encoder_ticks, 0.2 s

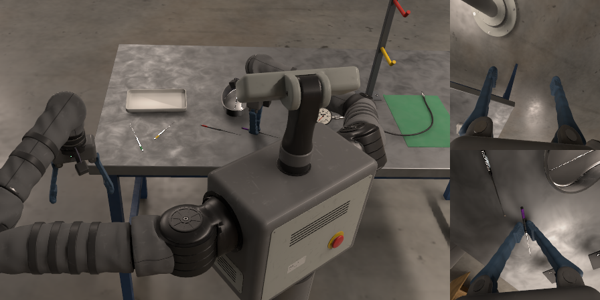R joints 56 53 -53 93 113 -124 -138, 549 -372 13, 1 -1 -100, 54 -84 1, 5. L joints 87 63 -70 120 146 -133 86, 430 299 177, 0 0 -100, 35 94 0, 124. Camera -491 585 1090, 60 -48 -64, -60 -80 4
2685,2648,1450,3105,3331,639,482,5,3035,2764,1247,3413,3713,534,3029,124

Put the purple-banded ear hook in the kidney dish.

2684,2650,1409,3215,3354,639,599,8,3035,2764,1248,3414,3712,534,3029,124
